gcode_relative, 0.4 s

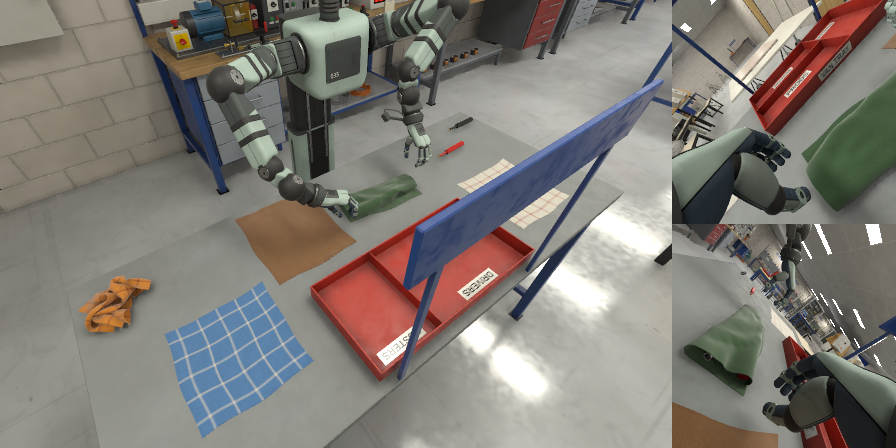R 497 -267 63, 12 29 -95, 37 87 31, 20, tips 13 23 104, 18 56 105, 4 56 105, -10 56 102. L 458 41 101, -6 -9 -99, -100 1 6, 40, tips 13 -13 104, 17 -66 106, 4 -66 105, -10 -66 102. Base. Camera 1077 -709 770, -57 40 -72, 59 81 -1

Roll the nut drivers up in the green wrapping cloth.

T1 G91 G1 X3.0 Y2.6 Z-12.9 A7.5 B-3.4 C6.1 S19.9
T2 G91 G1 X0.8 Y-0.4 Z0.3 A0.2 B-3.1 C0.0 S39.7
